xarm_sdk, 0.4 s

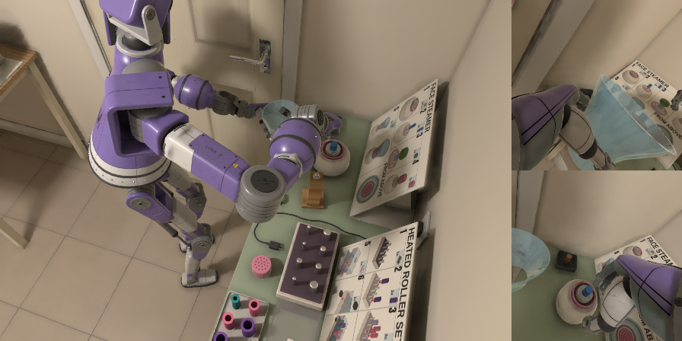R 488 -149 186, 2 1 -100, 86 51 3, 55, tips 15 12 124, 23 82 125, 6 82 125, -10 40 66. L 410 36 62, 41 -87 -28, -90 -43 0, 92, tips 14 9 124, 20 -102 125, 4 -95 126, -12 -95 121. Base. Camera 119 -864 1156, 12 56 -82, 97 -25 -2
right.set_servo_cartesian([488.1, -148.8, 186.3, 178.5, 0.0, 120.4])
right.set_gripper_position(484)
right.move_thumb(14.9, 12.2, 123.9)
right.move_index(23.4, 81.6, 125.2)
right.move_middle(5.9, 82.0, 124.7)
right.move_ring(-9.7, 40.4, 66.1)
left.set_servo_cartesian([410.4, 35.5, 62.3, 179.5, -73.8, -64.2])
left.set_gripper_position(818)
left.move_thumb(14.0, 8.8, 123.9)
left.move_index(20.2, -102.0, 125.4)
left.move_middle(4.0, -95.2, 126.1)
left.move_ring(-12.4, -95.3, 121.4)
base.move(0.0, 0.0, 0.0)

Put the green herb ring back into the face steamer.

right.set_servo_cartesian([371.0, -199.5, 166.3, 179.7, -0.1, 115.9])
right.set_gripper_position(490)
right.move_thumb(15.0, 11.7, 123.9)
right.move_index(23.4, 81.9, 125.2)
right.move_middle(5.8, 82.2, 124.7)
right.move_ring(-9.6, 40.4, 65.3)
left.set_servo_cartesian([410.2, 35.4, 62.6, 179.5, -73.8, -64.2])
left.set_gripper_position(683)
left.move_thumb(15.5, -10.9, 127.2)
left.move_index(19.8, -93.5, 127.3)
left.move_middle(3.6, -92.7, 126.2)
left.move_ring(-12.4, -95.1, 121.4)
